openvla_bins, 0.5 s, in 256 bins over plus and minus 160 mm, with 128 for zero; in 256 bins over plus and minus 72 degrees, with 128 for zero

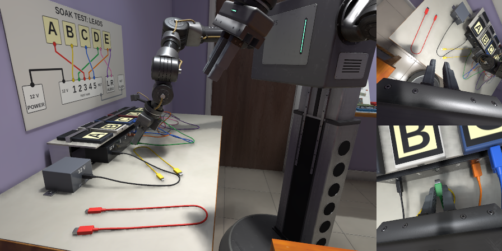R -192 54 789, -51 80 32, 16 -28 95, 15. L 48 -106 416, -48 79 39, -29 -56 77, 17. Base. Camera 321, 2 -96 -29

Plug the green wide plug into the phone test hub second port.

126 128 132 128 128 128 0 128 128 128 128 128 128 40 128 128 128
